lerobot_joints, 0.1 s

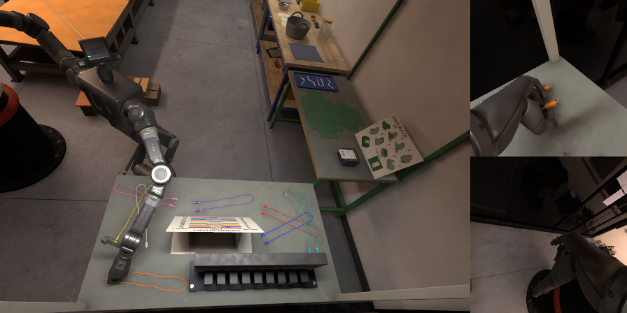R joints 20 114 24 108 113 -87 26, 317 -390 1326, 0 0 -100, 100 0 0, 72, tips 15 -12 123, 15 106 124, 6 43 74, -10 40 67, -22 39 60. L joints 56 57 -64 48 93 -34 11, 587 538 854, 16 -32 -94, -90 -43 -1, 14, tips 17 -26 107, 17 -67 107, 6 -43 74, -10 -40 66, -21 -39 60. Torso joints 338. Base. Camera 493 937 2057, -55 -20 -81, -53 84 15
{"right_j1.pos": 20.2, "right_j2.pos": 113.6, "right_j3.pos": 23.9, "right_j4.pos": 107.8, "right_j5.pos": 112.7, "right_j6.pos": -87.4, "right_j7.pos": 25.7, "right_grip.pos": 75, "right_thumb_x.pos": 15.1, "right_thumb_y.pos": -12.3, "right_thumb_z.pos": 123.0, "right_index_x.pos": 15.3, "right_index_y.pos": 105.5, "right_index_z.pos": 123.8, "right_middle_x.pos": 6.0, "right_middle_y.pos": 43.3, "right_middle_z.pos": 74.0, "right_ring_x.pos": -9.7, "right_ring_y.pos": 40.0, "right_ring_z.pos": 66.7, "right_little_x.pos": -21.6, "right_little_y.pos": 39.2, "right_little_z.pos": 59.6, "left_j1.pos": 55.6, "left_j2.pos": 57.2, "left_j3.pos": -64.2, "left_j4.pos": 48.0, "left_j5.pos": 93.5, "left_j6.pos": -33.9, "left_j7.pos": 11.4, "left_grip.pos": 15, "left_thumb_x.pos": 16.8, "left_thumb_y.pos": -26.1, "left_thumb_z.pos": 106.7, "left_index_x.pos": 17.5, "left_index_y.pos": -67.3, "left_index_z.pos": 107.4, "left_middle_x.pos": 6.2, "left_middle_y.pos": -43.5, "left_middle_z.pos": 73.9, "left_ring_x.pos": -9.7, "left_ring_y.pos": -39.9, "left_ring_z.pos": 66.2, "left_little_x.pos": -21.2, "left_little_y.pos": -39.2, "left_little_z.pos": 59.5, "t1.pos": 338.4, "forward.pos": 0.0, "left.pos": 0.0, "turn_left.pos": 0.0}

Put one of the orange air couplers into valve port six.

{"right_j1.pos": 20.2, "right_j2.pos": 113.6, "right_j3.pos": 23.9, "right_j4.pos": 107.8, "right_j5.pos": 112.7, "right_j6.pos": -87.4, "right_j7.pos": 25.7, "right_grip.pos": 75, "right_thumb_x.pos": 14.9, "right_thumb_y.pos": -12.0, "right_thumb_z.pos": 123.1, "right_index_x.pos": 15.4, "right_index_y.pos": 105.7, "right_index_z.pos": 124.1, "right_middle_x.pos": 5.9, "right_middle_y.pos": 43.0, "right_middle_z.pos": 74.5, "right_ring_x.pos": -9.8, "right_ring_y.pos": 40.1, "right_ring_z.pos": 66.5, "right_little_x.pos": -21.5, "right_little_y.pos": 39.2, "right_little_z.pos": 59.6, "left_j1.pos": 55.1, "left_j2.pos": 56.7, "left_j3.pos": -63.9, "left_j4.pos": 47.2, "left_j5.pos": 93.8, "left_j6.pos": -33.5, "left_j7.pos": 10.6, "left_grip.pos": 15, "left_thumb_x.pos": 16.9, "left_thumb_y.pos": -25.9, "left_thumb_z.pos": 106.8, "left_index_x.pos": 16.7, "left_index_y.pos": -67.7, "left_index_z.pos": 107.8, "left_middle_x.pos": 6.2, "left_middle_y.pos": -43.6, "left_middle_z.pos": 73.1, "left_ring_x.pos": -9.7, "left_ring_y.pos": -39.9, "left_ring_z.pos": 66.2, "left_little_x.pos": -21.0, "left_little_y.pos": -39.2, "left_little_z.pos": 59.6, "t1.pos": 338.3, "forward.pos": -0.1, "left.pos": 0.2, "turn_left.pos": 0.0}
